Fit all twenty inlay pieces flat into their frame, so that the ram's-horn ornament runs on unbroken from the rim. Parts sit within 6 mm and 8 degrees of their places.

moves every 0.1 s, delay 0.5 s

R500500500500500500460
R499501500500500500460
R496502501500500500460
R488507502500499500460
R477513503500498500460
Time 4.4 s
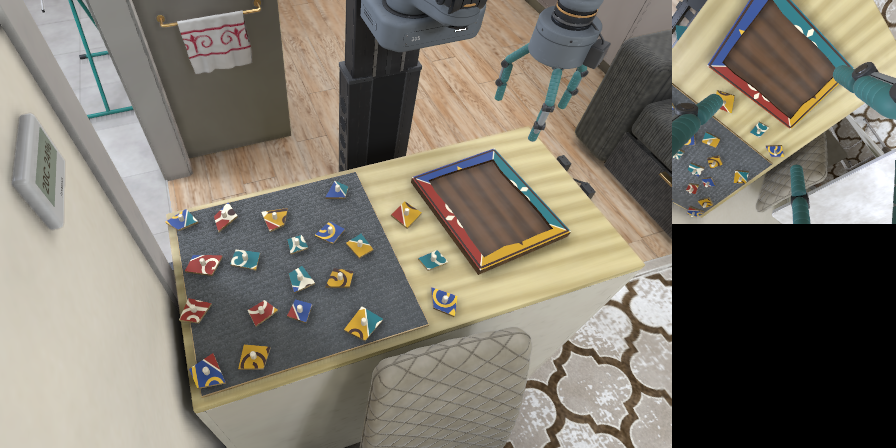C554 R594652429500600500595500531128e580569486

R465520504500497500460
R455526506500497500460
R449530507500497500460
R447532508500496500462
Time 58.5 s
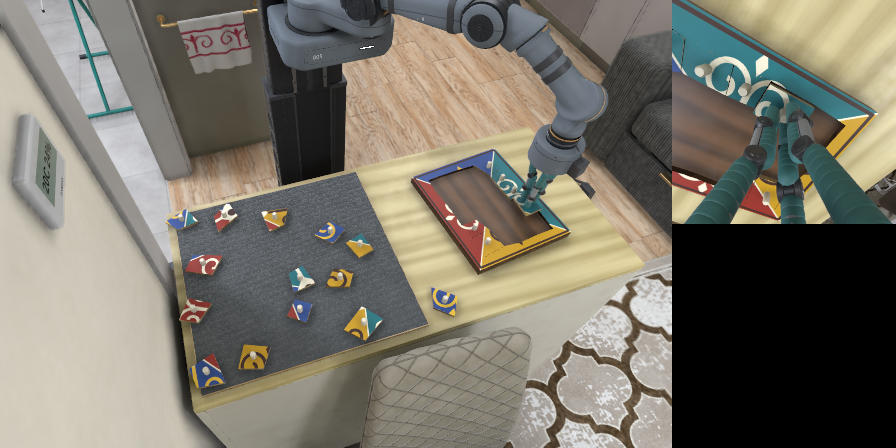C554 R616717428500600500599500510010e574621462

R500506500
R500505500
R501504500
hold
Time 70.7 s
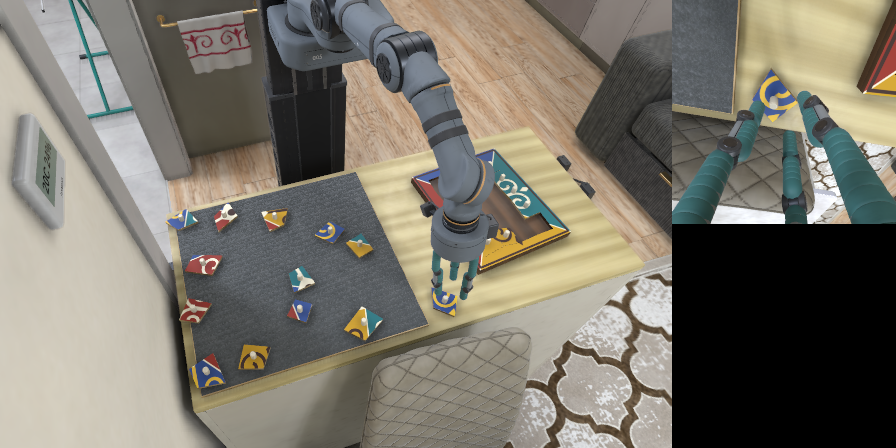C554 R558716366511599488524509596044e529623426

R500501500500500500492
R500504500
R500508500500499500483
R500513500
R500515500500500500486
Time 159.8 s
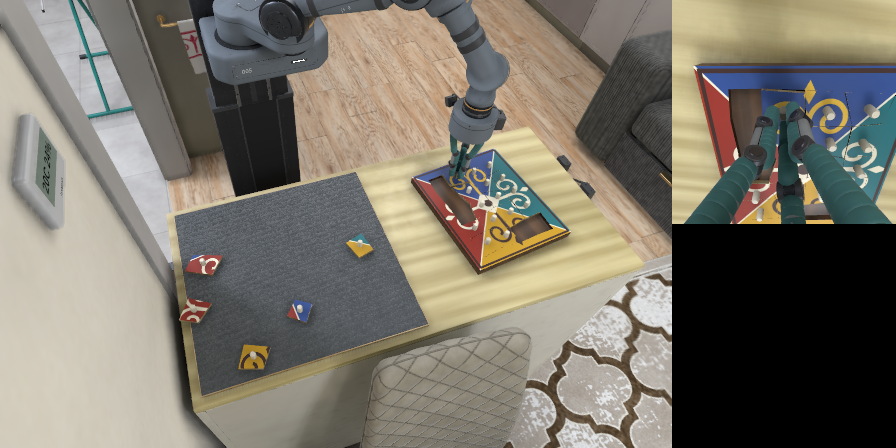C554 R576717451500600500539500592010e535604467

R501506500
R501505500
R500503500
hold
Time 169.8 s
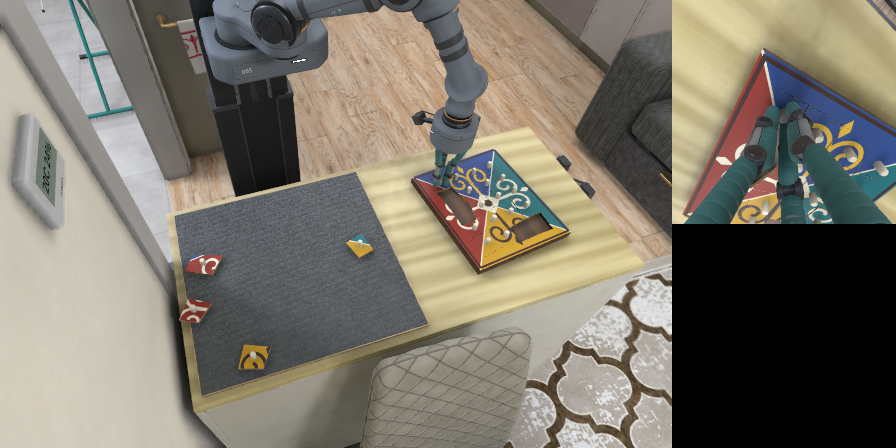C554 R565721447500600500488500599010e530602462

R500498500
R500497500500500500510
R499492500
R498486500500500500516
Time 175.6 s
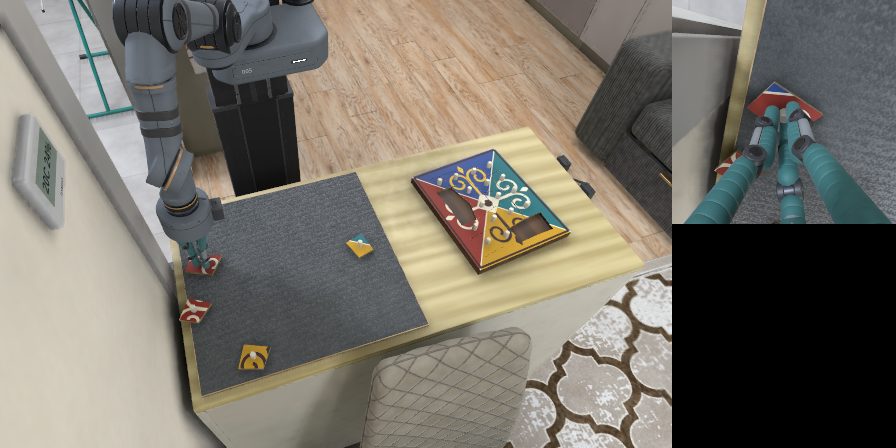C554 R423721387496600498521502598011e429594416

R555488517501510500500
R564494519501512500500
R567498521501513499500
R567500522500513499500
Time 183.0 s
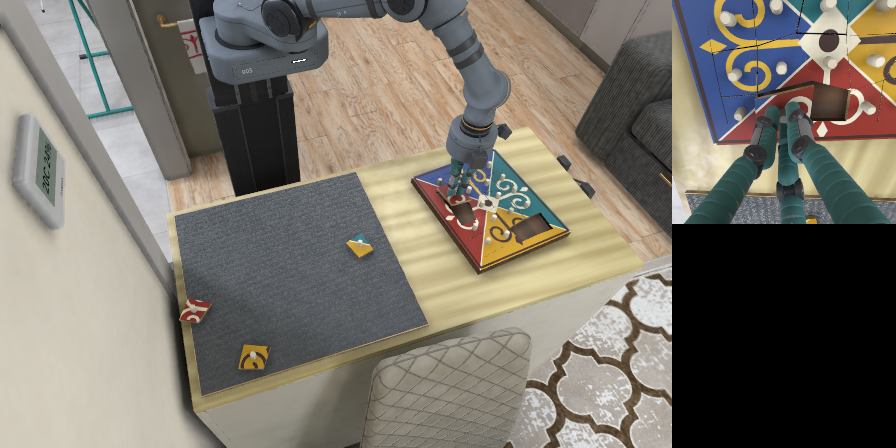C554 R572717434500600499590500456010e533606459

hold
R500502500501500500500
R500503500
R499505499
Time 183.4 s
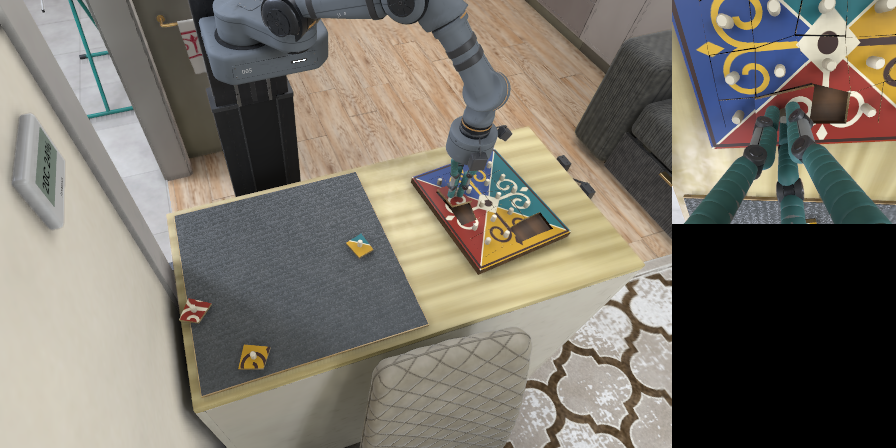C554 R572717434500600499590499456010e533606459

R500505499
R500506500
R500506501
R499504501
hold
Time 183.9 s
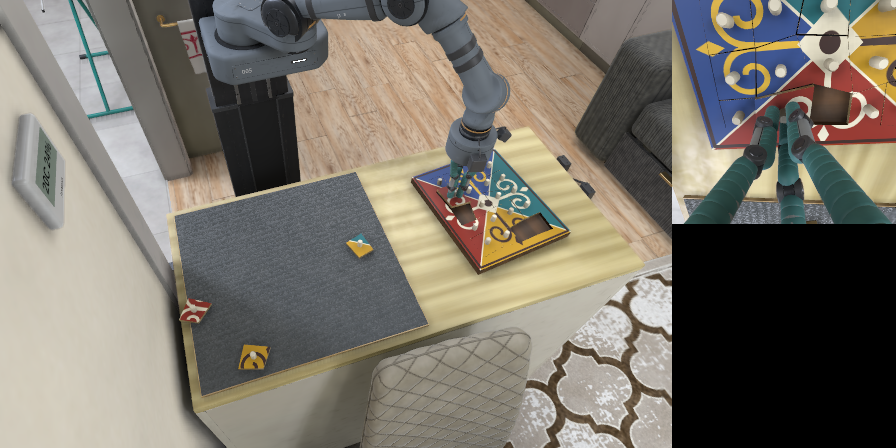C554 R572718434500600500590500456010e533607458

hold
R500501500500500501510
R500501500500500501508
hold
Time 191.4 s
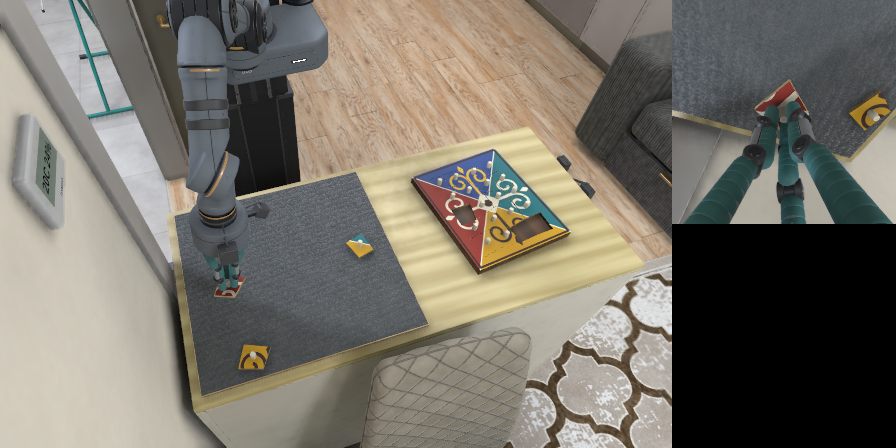C554 R449708369491599489599508488011e456591418

R564501526500493499500
R564500526500493500500
R564500526500493500500
R564500526500493499500
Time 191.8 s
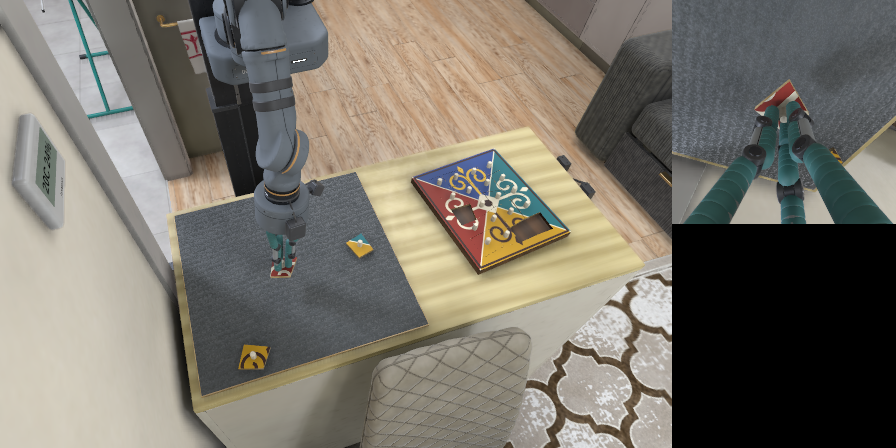C554 R477708381491599488600508497011e476588425

R564500526499494499500
R563500527499494500500
R563500526499493500500
R565500526499493499500
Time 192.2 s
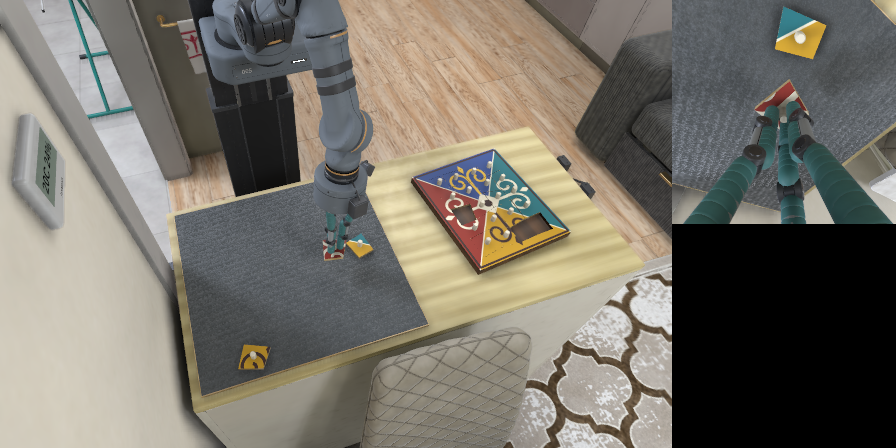C554 R504708392493599486599508508011e494588434

R564501526499493499500
R563503525499493500500
R562506525499493500500
R556509522499494499500
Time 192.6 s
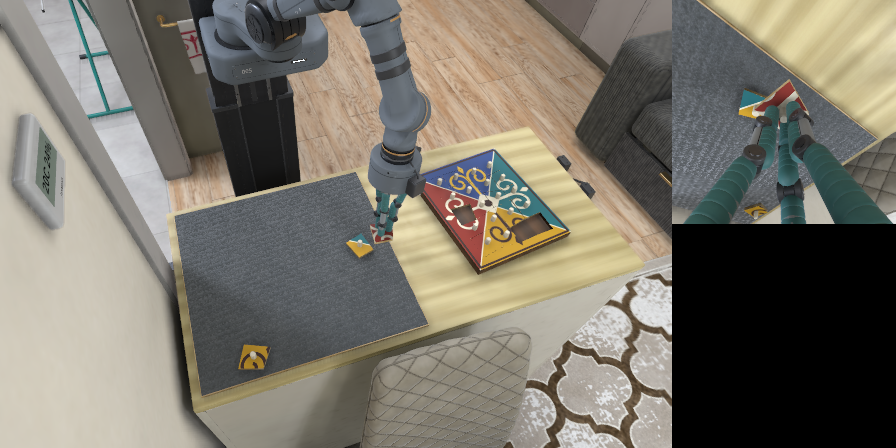C554 R531708403494599485598509517011e511592444

R546511518499495499500
R531512512499496499500
R518511506
R508507502
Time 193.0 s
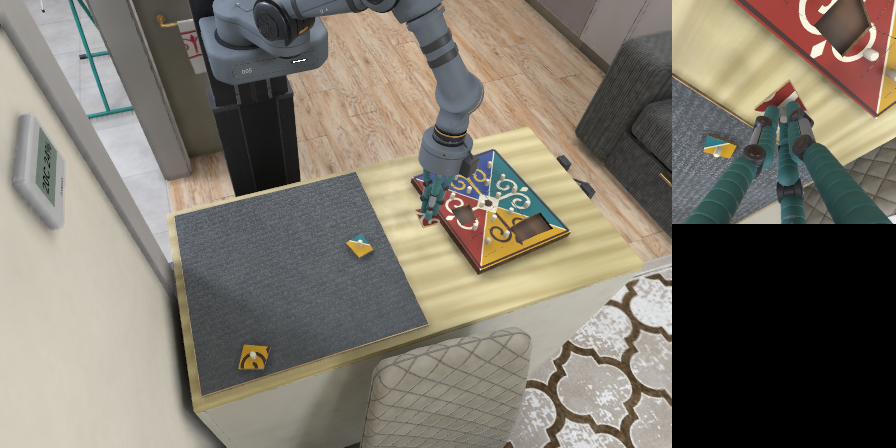C554 R559709415495599483596509527011e527601454

R502503500
hold
hold
hold
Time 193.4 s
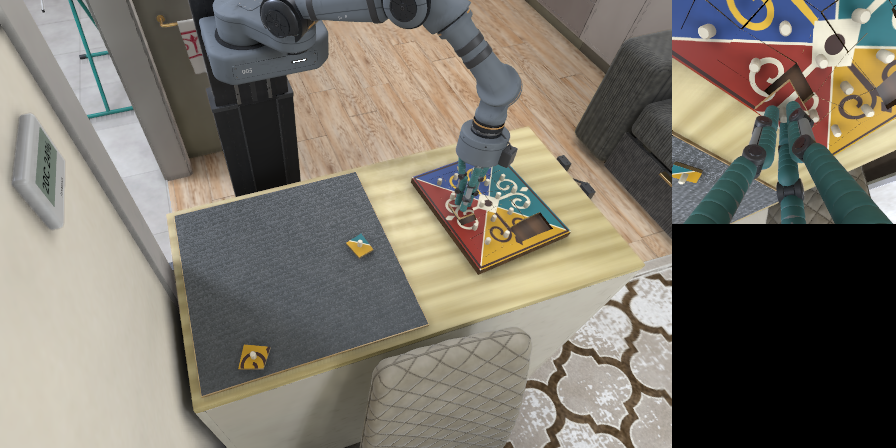C554 R576714422496598482594510533011e536611460

hold
R500503500
R500505500
R500506500
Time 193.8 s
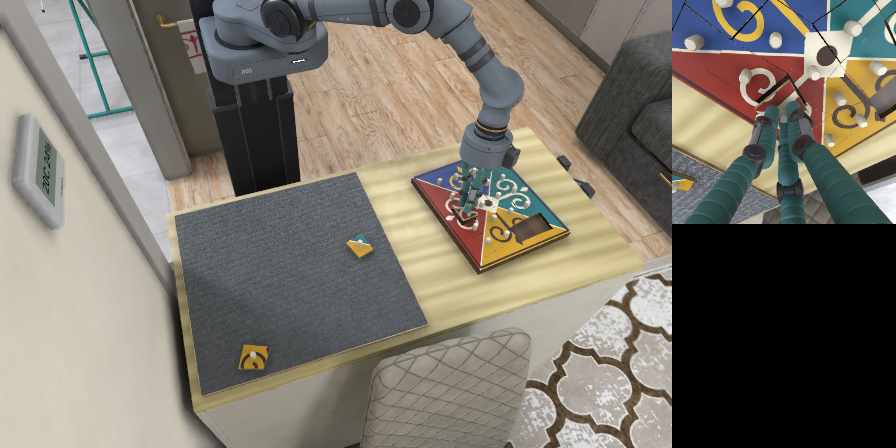C554 R577715422497598482594509533011e536611460

R500506500
R500506500
R500505500
R500505500
R500505500
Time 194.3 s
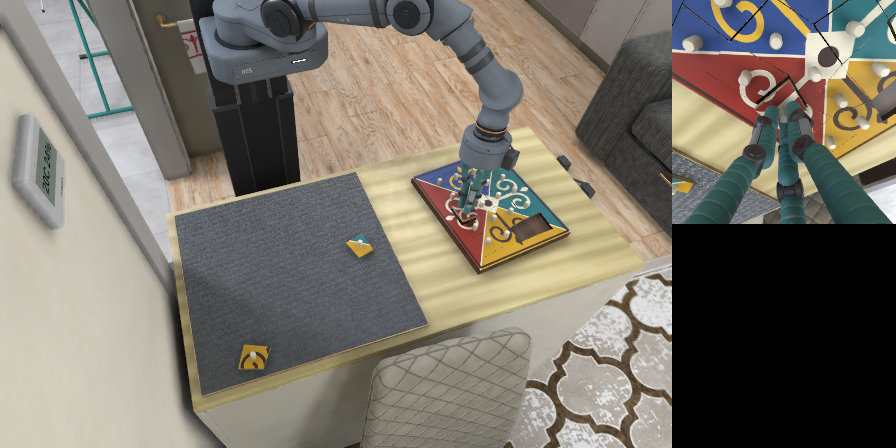C554 R577717422497598482594509533011e536613459

hold
hold
hold
R500500500500500500510
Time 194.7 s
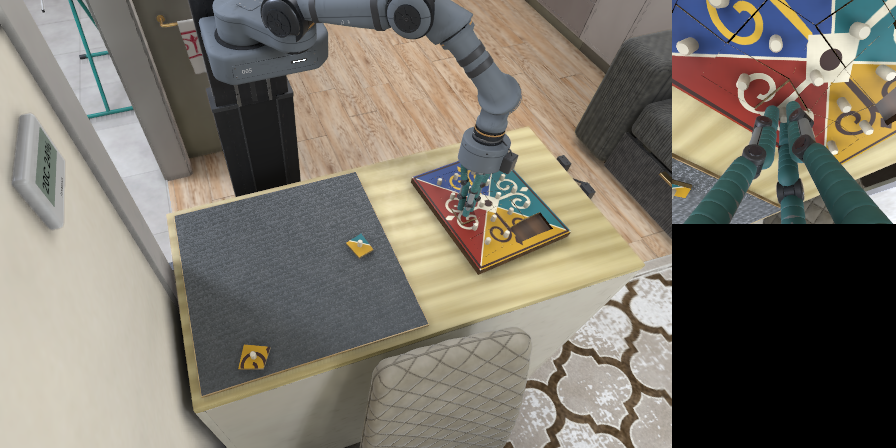C554 R577719422497598482594509533011e537614459

R500500500500500500507
hold
hold
R500499500500500500506
R500498500
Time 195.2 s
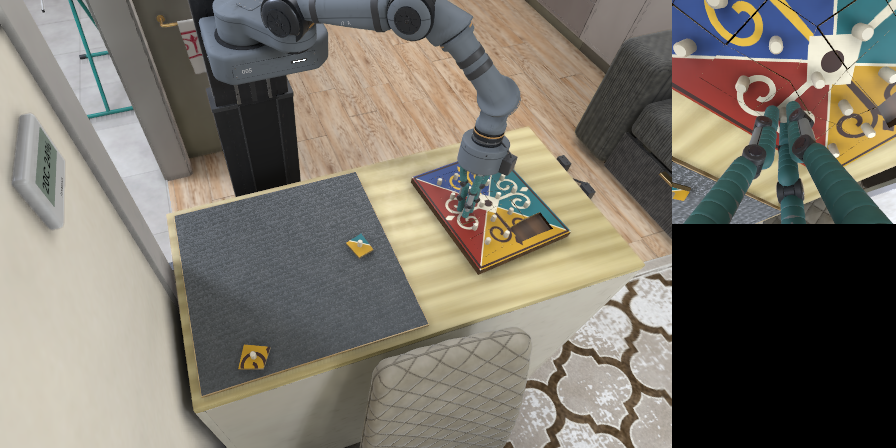C554 R577720422497598482594509533011e537615459

R499494499500500500511
R498488499
R494484496500499500515
R486482490500498500500
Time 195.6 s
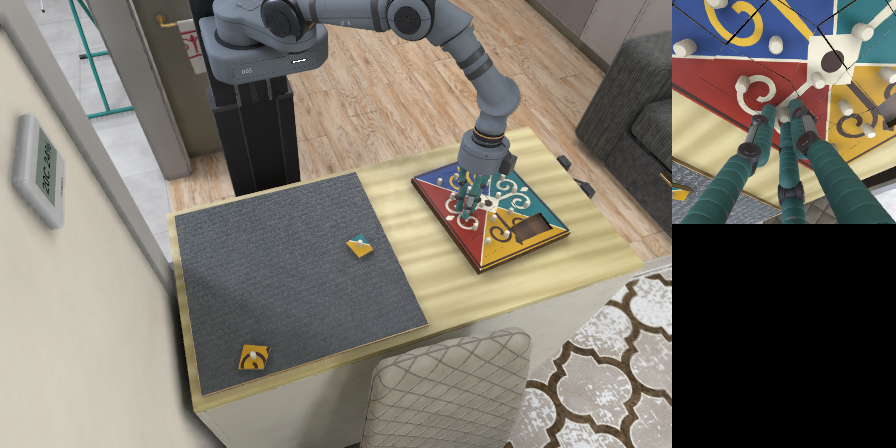C554 R577720422497598482594509533019e537615459

R474484481500497500500
R461488471500495500500
R451492464500495500500
R446496461500494500500
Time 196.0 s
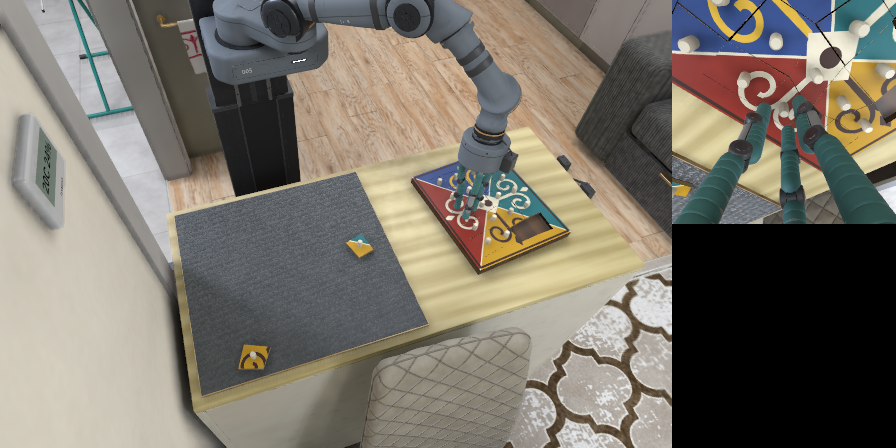C554 R577716422497598482594509533031e535611459

R445499460500494500500
R444500459500494501500
R444500458500494501500
R443500458500493500500
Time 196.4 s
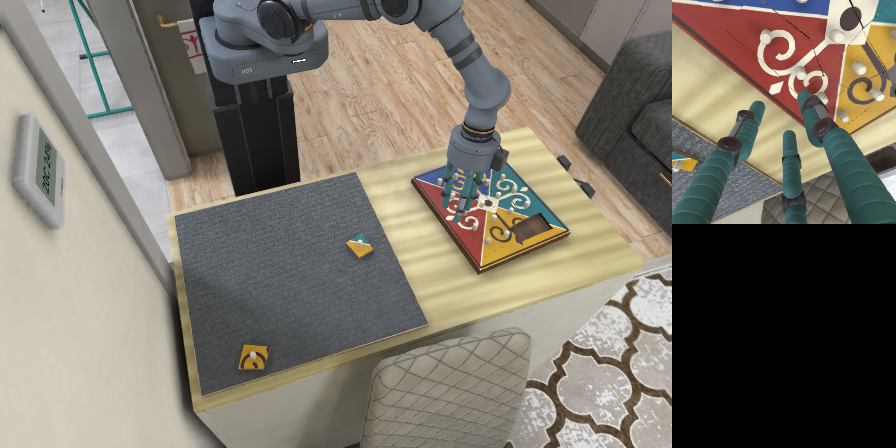C554 R564710412499598481592509539044e525601451

R444500459500494500500
R443500459500494500500
R444500459499493500500
R444500458499493500500
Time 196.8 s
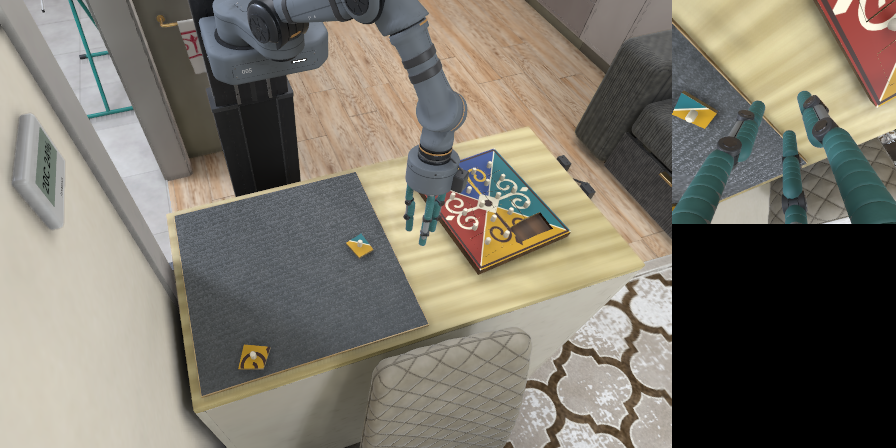C554 R540710395500598481588509547044e509596438

R444500459499494500500
R444500458499494500500
R444501459499493501500
R444502458499493501500
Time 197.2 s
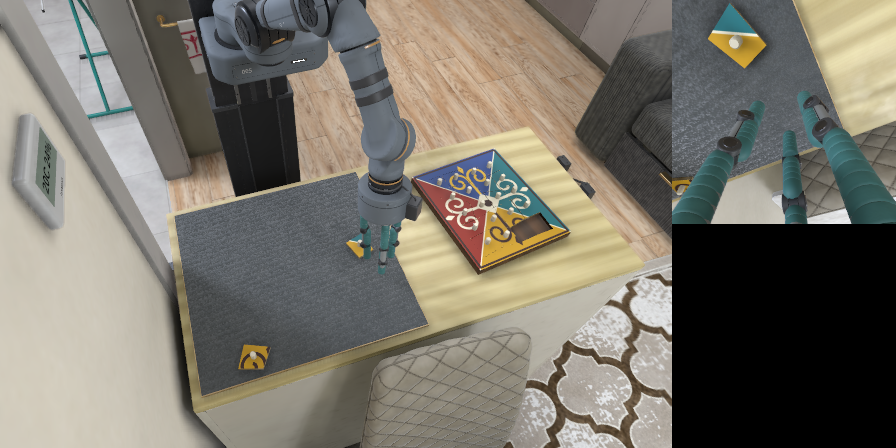C554 R516710377502598481583509555044e490596425

R445504459499493500500
R445506459499494500500
R449507463499494500500
R458507469498495500500
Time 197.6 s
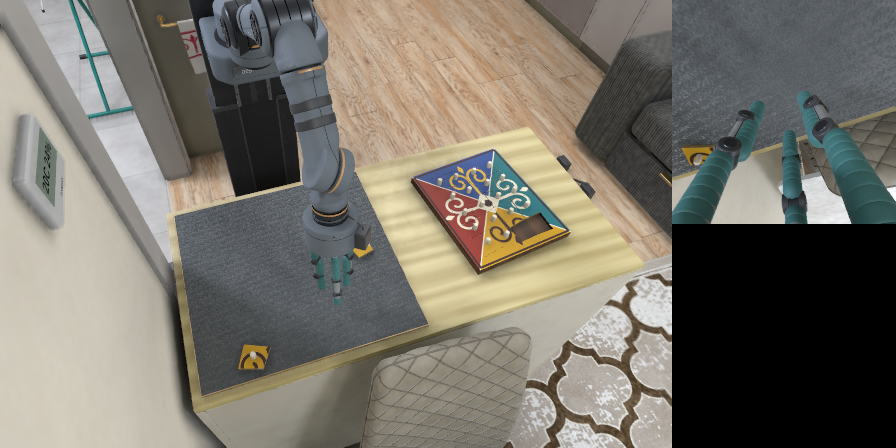C554 R492710359504598480577509563044e472601415

R470505476498496500500
R484503486
R493502493
hold
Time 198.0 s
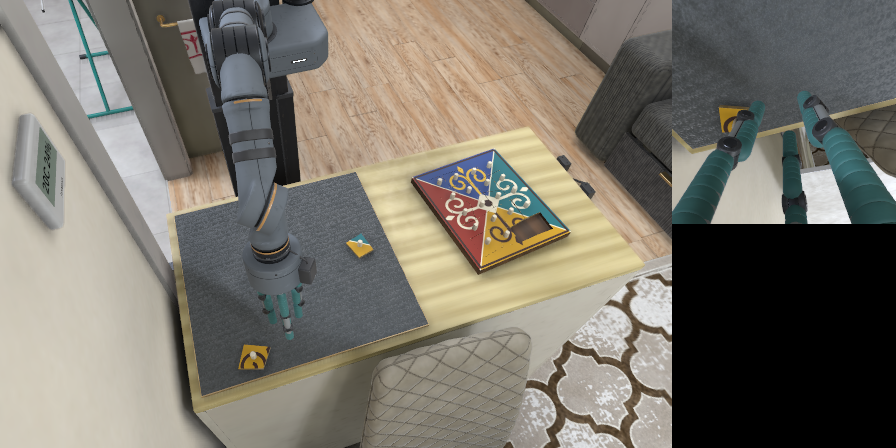C554 R468712342505598481571510570044e455613406

hold
hold
hold
R500504500500500500492
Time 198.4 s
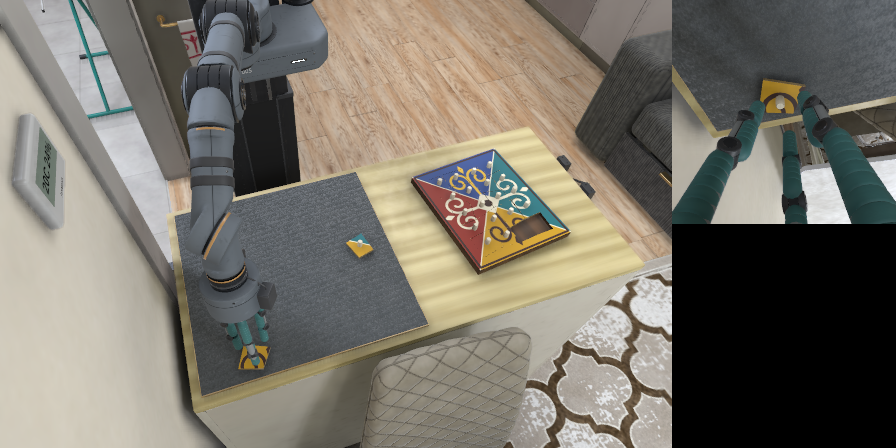C554 R457714334507598480567510573044e449622404

R500508500500500500482
R500512500
R500514500500500500480
R500512500
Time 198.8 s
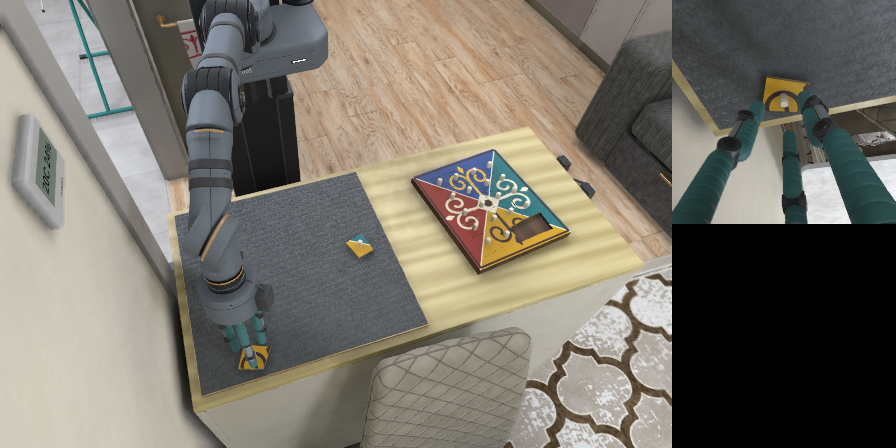C554 R456714333506598480567511573044e449622404

R500508500
hold
R500501500
hold
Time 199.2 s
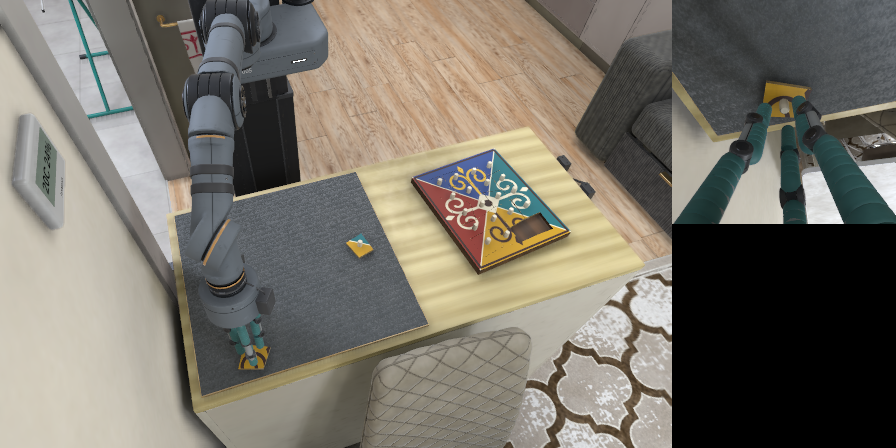C554 R456719333506598480567511573020e449626403

R500501500500500500483
hold
hold
hold
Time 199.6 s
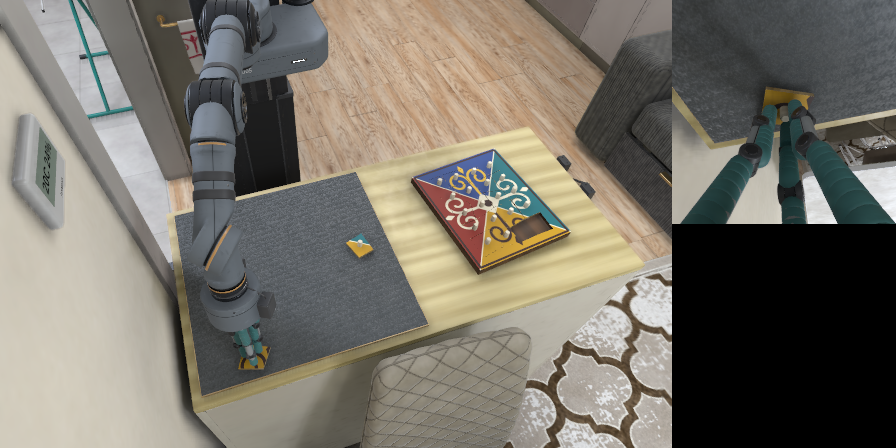C554 R456721333506598480567511573017e449627403

hold
hold
R500500500
hold
hold
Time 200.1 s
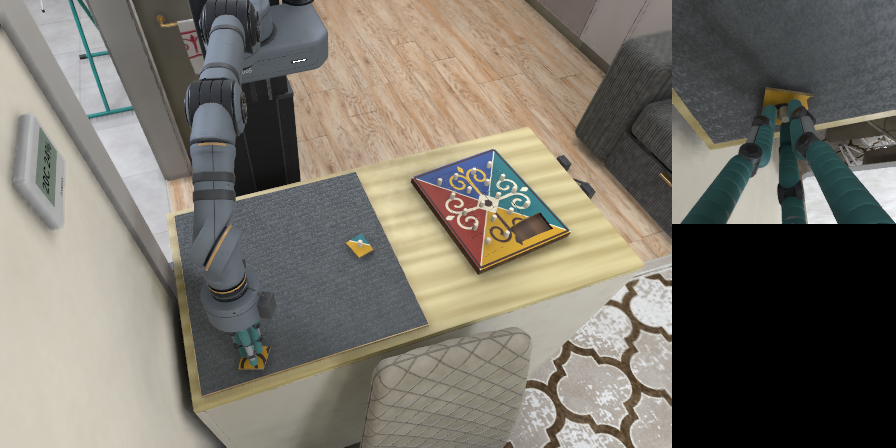C554 R456721333506598480567511573015e449628403

hold
R500496500
R500489500
R500477500
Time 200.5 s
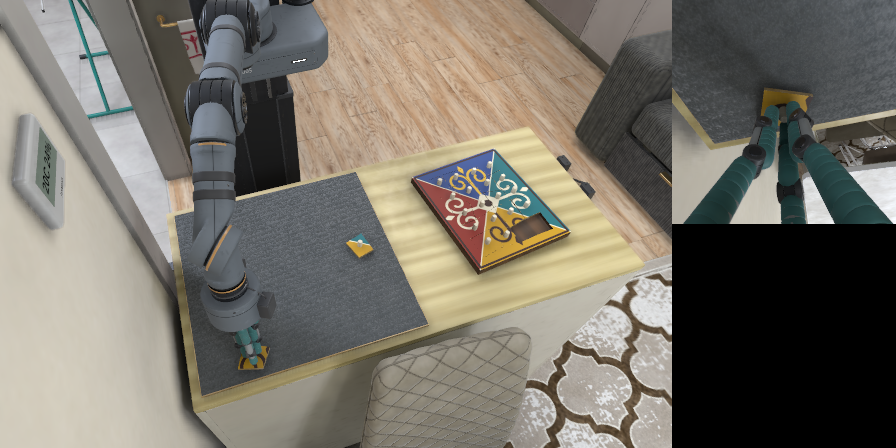C554 R456721333506598480567511573011e449628403

R500469500
R500474501
R500485500
R500494500
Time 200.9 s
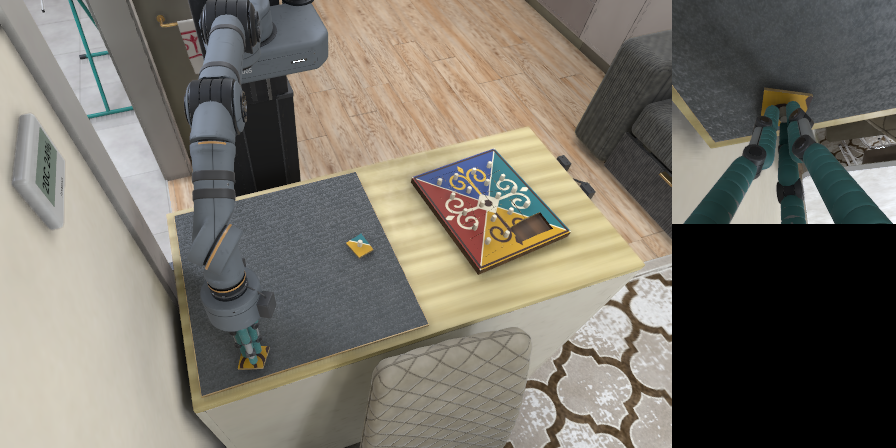C554 R456719333506598480567511573011e449626403

hold
hold
R500500500
hold
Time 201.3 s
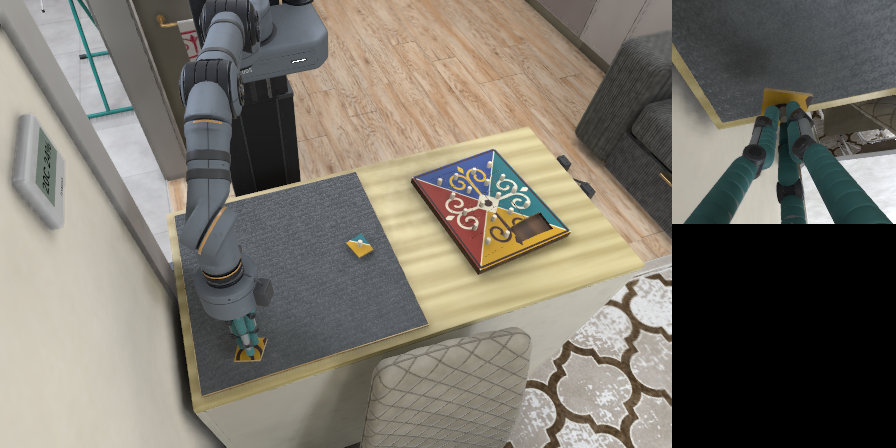C554 R457709333506598479567511573011e449619404

hold
hold
B500504500
B500512500
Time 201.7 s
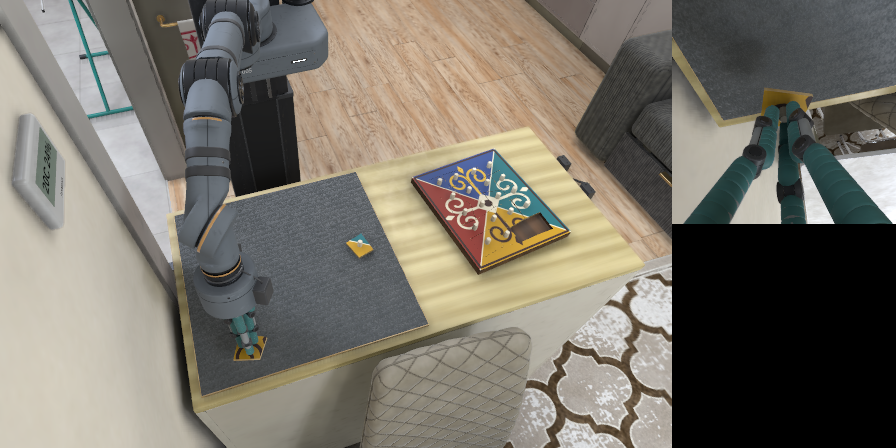C554 R457708333506598480567511573011e449619405

B500522500
B500532501
B500540501
B501547501
B501553501
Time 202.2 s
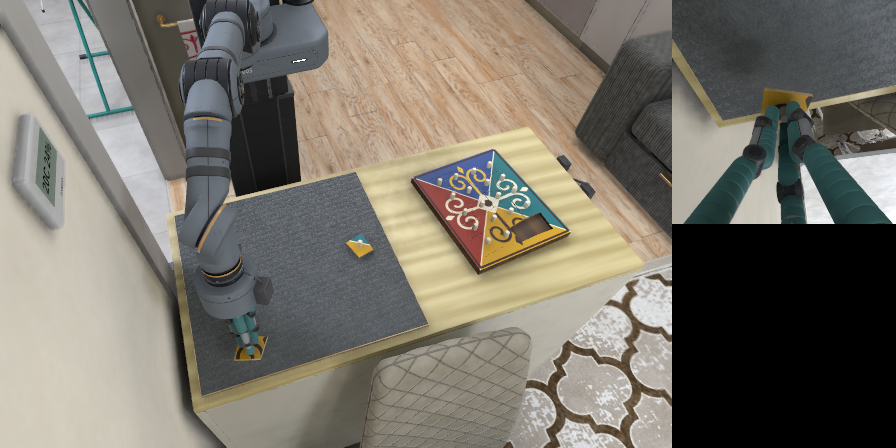C554 R458708334507598480568510573011e451619405

B500559501
B500564501
B501567501
B501569501
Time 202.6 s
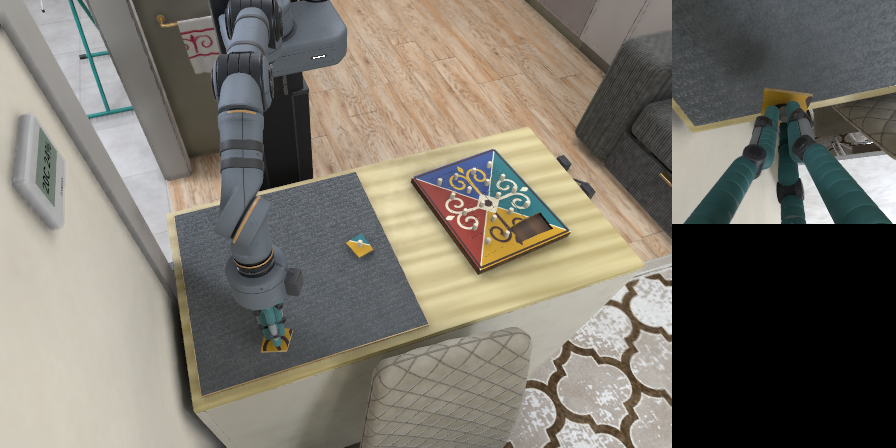C554 R474708339507598480567511573011e467619410

B501570501
B501570501
B501569501
B501566501
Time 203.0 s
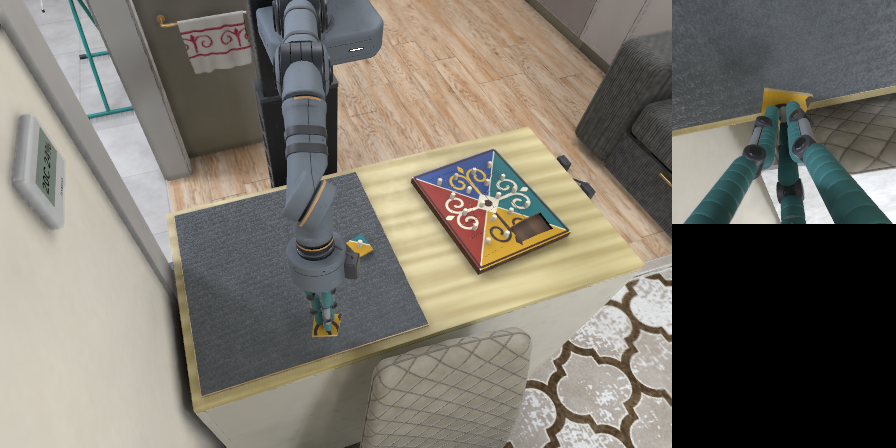C554 R500708348507598480567511573011e493619419

B501563501
B501557501
B501552501
B501545501
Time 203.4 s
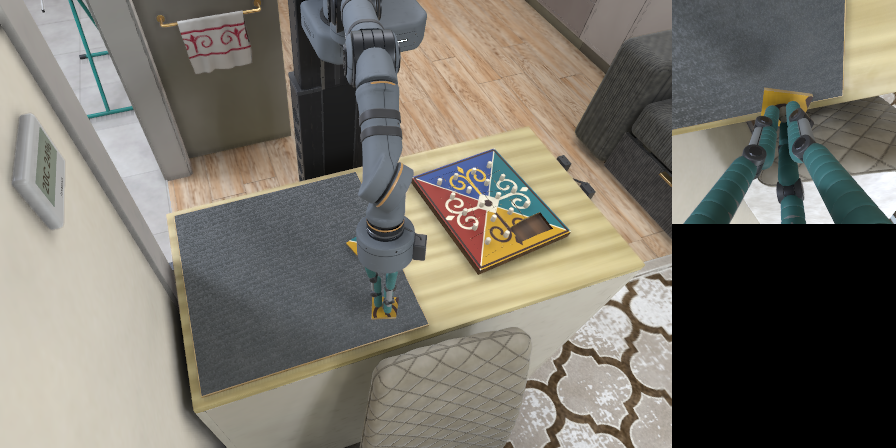C554 R530708357507598480567511574011e521619428

B501538501
B500529500
B500520500
B501511500
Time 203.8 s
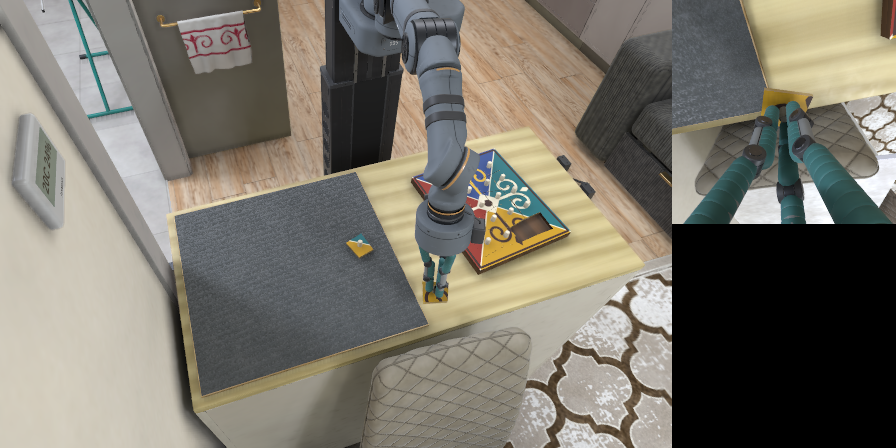C554 R554708365506598480567511574011e546619436

hold
hold
hold
hold
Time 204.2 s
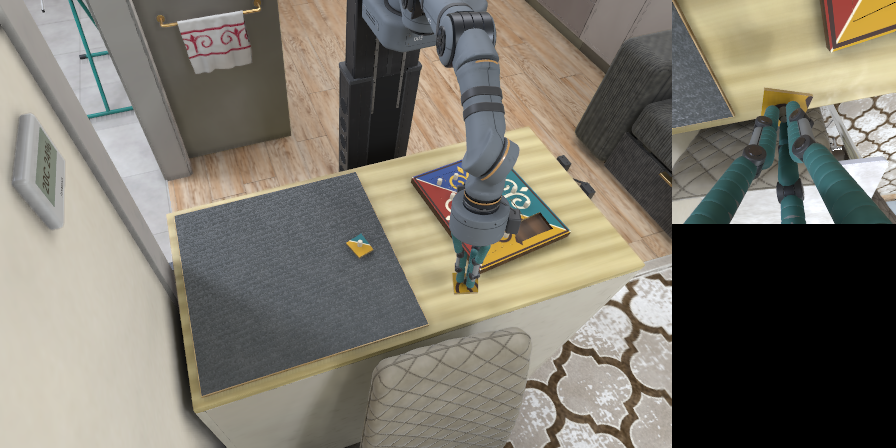C554 R567708370506598480567511574011e559619441

hold
hold
hold
hold
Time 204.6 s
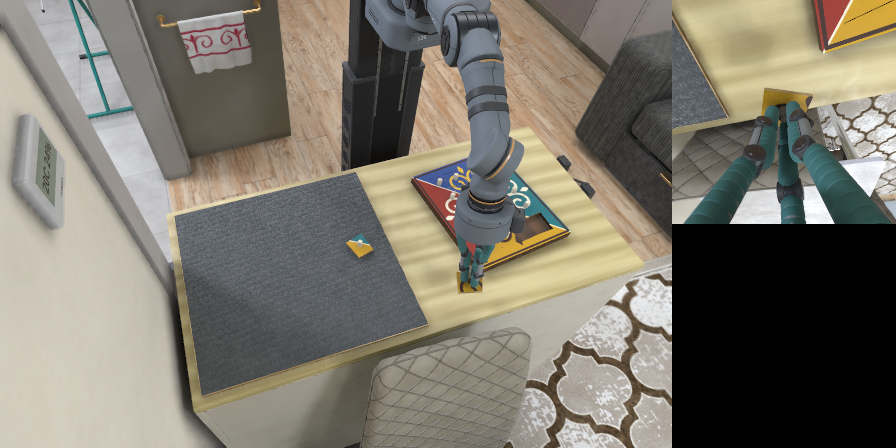C554 R567708370507598480567511574011e559619441

R501500501500502500500
R503500502501504499500
R507500506502510499500
R510500510503518498500
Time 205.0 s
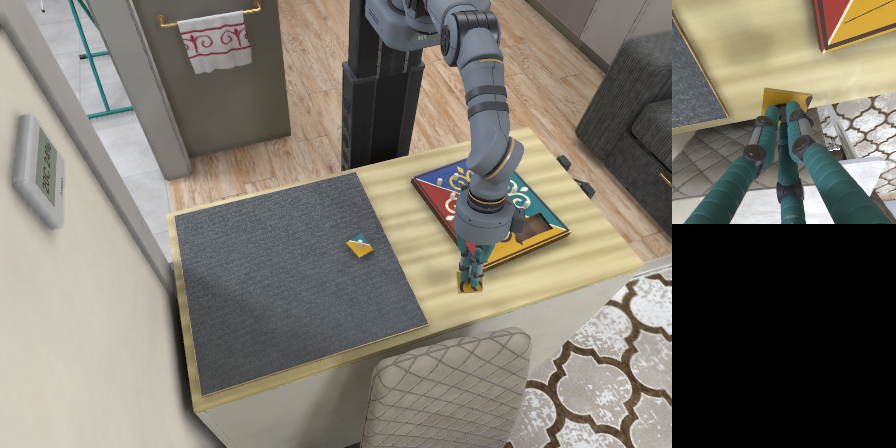C554 R568708370507598480567511574011e559619441

R516500515505526498500
R519499518506532497500
R521500520506535497500
R521500520505536498500
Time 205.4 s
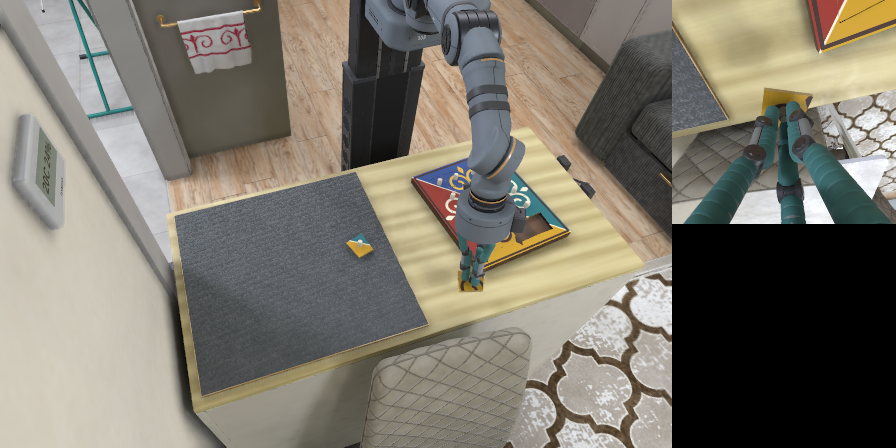C554 R569708371506598481572509569011e561618441

R521500520505537499500
R521500520505537499500
R521500520505537499500
R521500520504537500500
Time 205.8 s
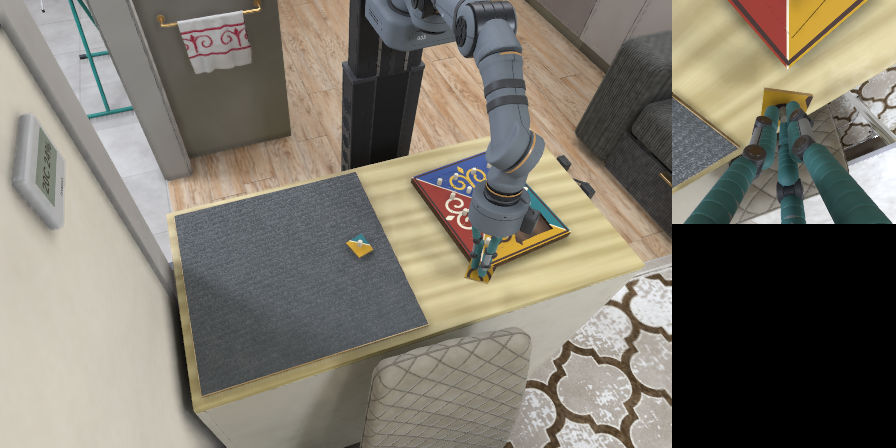C554 R577708378503599486595501531011e568614443

R521500520503537501500
R521500520503537502500
R521500520503537502500
R521500520503538502500
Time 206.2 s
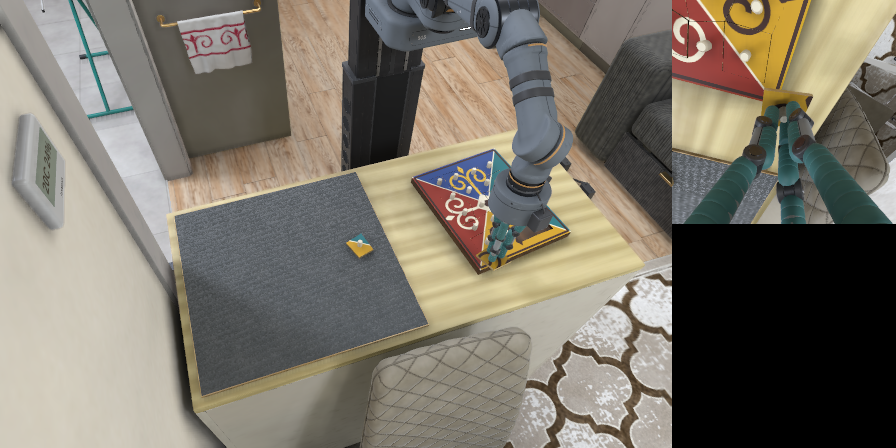C554 R586708386499600492597499477011e577611445

R521500520502537503500
R520501519501537504500
R521503519501537505500
R521506520501536505500
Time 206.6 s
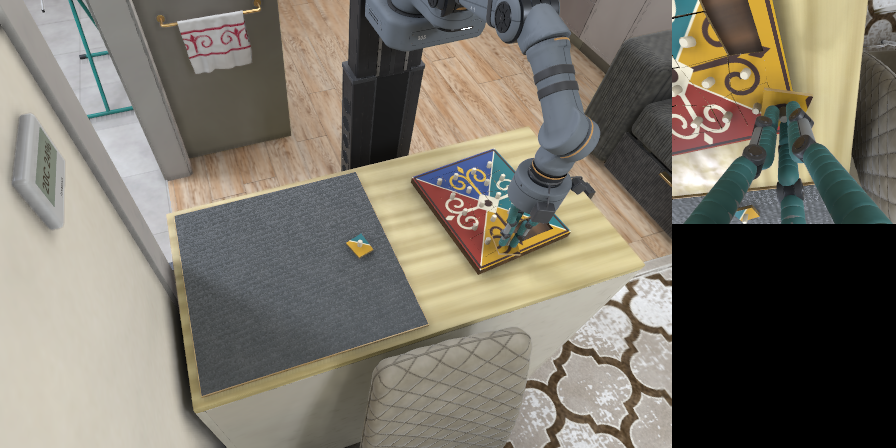C554 R595708395494600498571503429011e586611449

R518510518501532505500
R515512514500526504500
R510512510500518502500
R506511506500511501500
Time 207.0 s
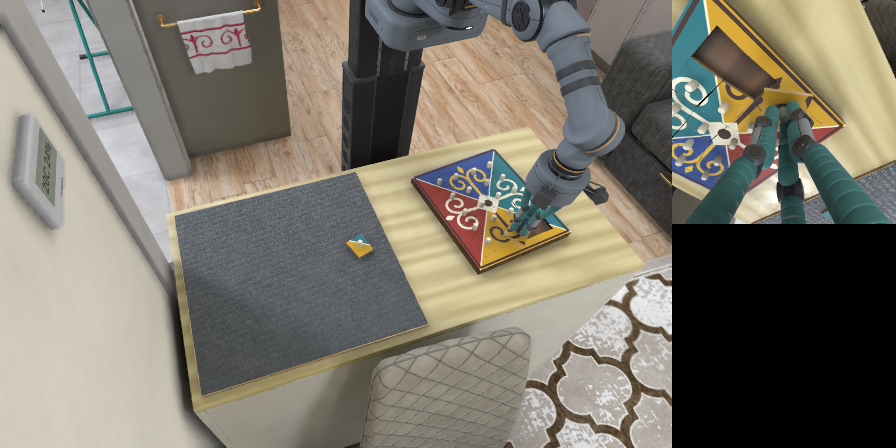C554 R604709403490599505523507403011e595612451

R502508502
R501504500500501500500
hold
hold
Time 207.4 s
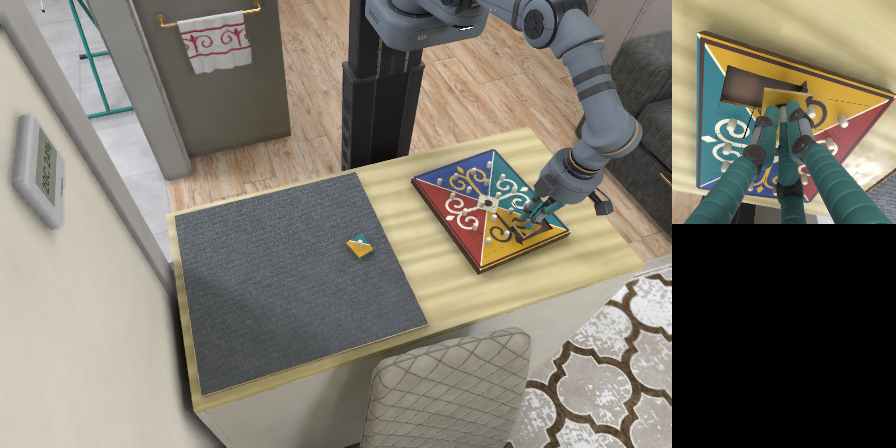C554 R610713410487599510484508402011e601617453

hold
R500501500
R500504500500501500500
R501506500
